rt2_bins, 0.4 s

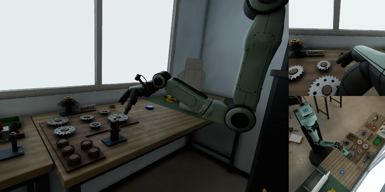R 472 361 79, 12 54 -83, 99 -4 12, 115, tips 20 -13 147, 30 125 149, 8 126 150, -13 48 80. Base. Camera -327 555 331, 91 -35 -23, -34 -94 6

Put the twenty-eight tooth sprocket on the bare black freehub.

0 124 121 115 141 136 105 0 128 128 128 128 128 128 128 128 128 128 128 128 128 128 128
